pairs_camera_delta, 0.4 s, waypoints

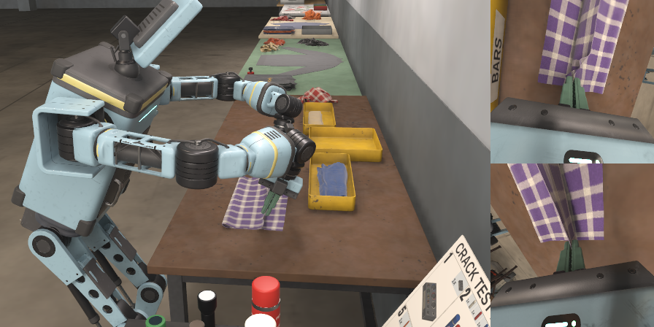R 60 129 1422, -38 84 39, 92 40 4, 2. L 93 8 1718, -25 97 4, -97 -25 4, 2. Base. Camera 701, -1 -93 -37

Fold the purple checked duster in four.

R: position x=+4 y=+6 z=+1 rotation rx=+0.0 ry=-0.2 rz=+0.5 grip=-2 | L: position x=+4 y=+6 z=+1 rotation rx=+0.4 ry=-0.2 rz=+0.2 grip=-2 | base forward=+0 left=+0 turn_left=+0.0
